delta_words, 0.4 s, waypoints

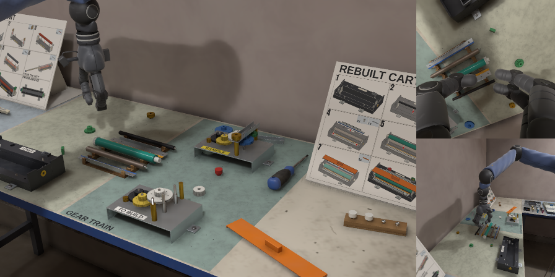R -327 599 1464, 1 100 -1, -40 1 92, 31, tips 0 -28 159, 15 26 160, -15 26 160. Base. Camera 727, -2 44 90, 100 4 0

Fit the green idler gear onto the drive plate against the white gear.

R left 46 down 12 away 87 ccw 12 open 1t500500501i500500500m500500500 B500500500
